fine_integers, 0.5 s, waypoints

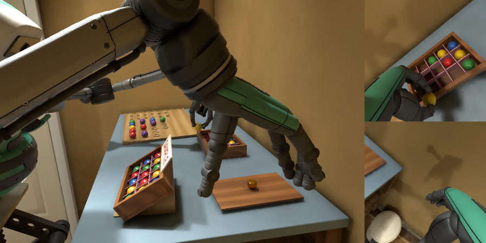R 520 -377 216, 0 0 -100, 100 0 0, 96, tips 15 -12 123, 21 106 124, 4 106 125, -13 107 122, -28 104 102. L 647 278 89, -22 1 -98, -97 8 22, 21, tips 15 -28 124, 24 -64 126, 6 -65 126, -10 -42 58, -22 -41 53. Base. Camera 379 -637 377, 21 94 -28, 97 -23 -5
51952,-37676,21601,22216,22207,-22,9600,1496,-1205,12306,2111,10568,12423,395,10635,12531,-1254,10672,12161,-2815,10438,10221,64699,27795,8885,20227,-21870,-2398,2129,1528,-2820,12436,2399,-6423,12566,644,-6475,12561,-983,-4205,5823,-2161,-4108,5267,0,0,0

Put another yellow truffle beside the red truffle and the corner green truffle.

51949,-37694,21596,22210,22211,-9,9600,1492,-1200,12307,2113,10562,12425,393,10631,12533,-1256,10666,12164,-2815,10434,10224,66930,19739,7449,20125,-21999,-2352,652,1537,-3527,12258,2349,-6203,12454,625,-6093,12463,-990,-4218,5813,-2129,-4111,5305,3,-13,1
